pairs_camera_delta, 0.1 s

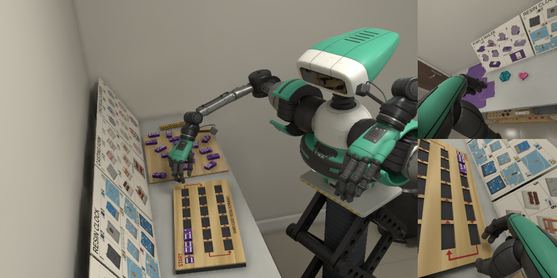R -89 140 1750, 7 90 43, -53 39 -75, 36, tips 15 21 124, 24 72 126, 6 73 126, -10 40 66, -22 39 59. L 325 95 1008, 4 89 45, 83 -28 48, 96, tips 15 12 123, 21 -106 124, 4 -106 125, -13 -107 122, -28 -104 102. Base. Camera 992, -7 -88 -46

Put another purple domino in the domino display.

R: position x=-3 y=-21 z=+42 rotation rx=+1.8 ry=+18.0 rz=+9.1 grip=-1 thumb thumb_x=+0 thumb_y=-1 thumb_z=+0 index index_x=+0 index_y=+0 index_z=+0 middle middle_x=+0 middle_y=+0 middle_z=+0 ring ring_x=+0 ring_y=+1 ring_z=+0 little little_x=+0 little_y=+0 little_z=+0 | L: position x=+0 y=+0 z=+0 | base forward=+0 left=+0 turn_left=+0.0
